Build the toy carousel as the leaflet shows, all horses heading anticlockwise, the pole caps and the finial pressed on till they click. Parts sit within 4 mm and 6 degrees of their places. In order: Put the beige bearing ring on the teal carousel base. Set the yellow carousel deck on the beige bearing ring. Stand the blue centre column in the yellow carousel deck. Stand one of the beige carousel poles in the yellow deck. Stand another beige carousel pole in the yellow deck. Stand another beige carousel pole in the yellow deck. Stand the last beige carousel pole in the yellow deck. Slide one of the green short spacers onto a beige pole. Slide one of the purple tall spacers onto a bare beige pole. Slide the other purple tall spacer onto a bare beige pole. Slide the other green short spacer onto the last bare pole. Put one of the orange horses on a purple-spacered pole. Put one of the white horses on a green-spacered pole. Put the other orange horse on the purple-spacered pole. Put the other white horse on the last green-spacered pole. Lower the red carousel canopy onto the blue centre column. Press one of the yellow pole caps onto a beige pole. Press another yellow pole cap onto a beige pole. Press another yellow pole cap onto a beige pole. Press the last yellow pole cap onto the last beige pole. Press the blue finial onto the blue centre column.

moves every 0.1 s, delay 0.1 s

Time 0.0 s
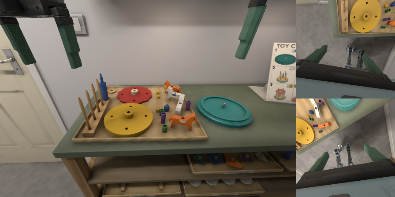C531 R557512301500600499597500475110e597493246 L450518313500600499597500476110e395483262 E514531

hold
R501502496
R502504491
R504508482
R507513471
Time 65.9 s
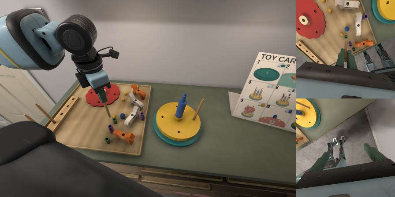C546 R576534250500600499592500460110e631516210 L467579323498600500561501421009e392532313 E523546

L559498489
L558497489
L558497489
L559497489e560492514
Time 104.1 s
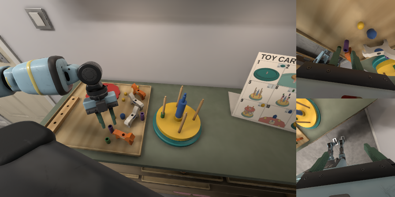C546 R576534250500600499592500460110e631516210 L461609315513593465593501538033e382550306 E523546

L500510500500499500500
L500506500
L500503500
hold
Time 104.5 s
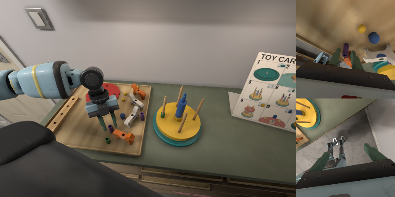C546 R576534250500600499592500460110e631516210 L461613315514593465592501538033e382551306 E523546

hold
L500499500500500500475
hold
hold
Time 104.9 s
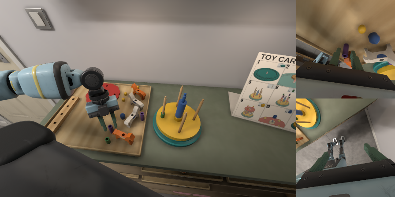C546 R576534250500600499592500460110e631516210 L461613315514593465592501538018e382551306 E523546

hold
hold
hold
L500493500
L501484501e500492501
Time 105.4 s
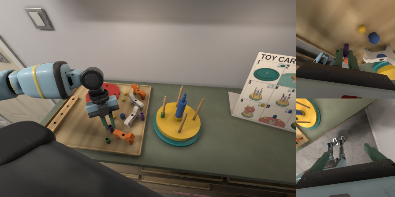C546 R576534250500600499592500460110e631516210 L461612315514593465592501539016e382550306 E523546

L504473502e502489503
L509464503e506489506
L520460507e516489514
L531461511
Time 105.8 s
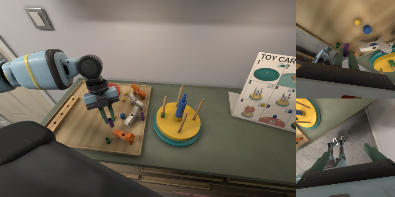C546 R576534250500600499592500460110e631516210 L466597317514593465592501539016e386546309 E523546

L542467515
L551471519
L555475521
L556475521
